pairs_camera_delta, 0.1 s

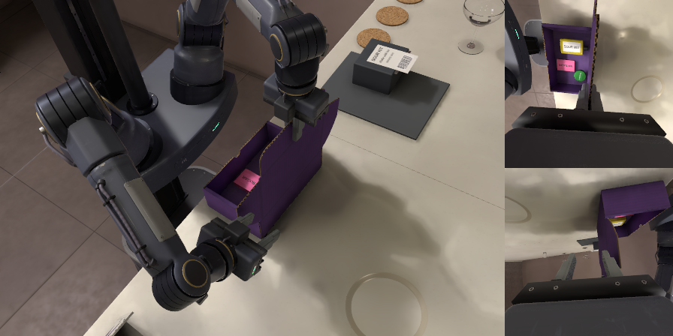R 16 112 876, 54 -26 80, -79 -47 38, 50. L 81 -69 910, 5 58 81, 79 48 -39, 3. Base. Camera 940, -10 -60 -79

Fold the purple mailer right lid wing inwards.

R: position x=+0 y=+0 z=+0 | L: position x=+0 y=+0 z=+0 grip=-3 | base forward=+0 left=+0 turn_left=+0.0
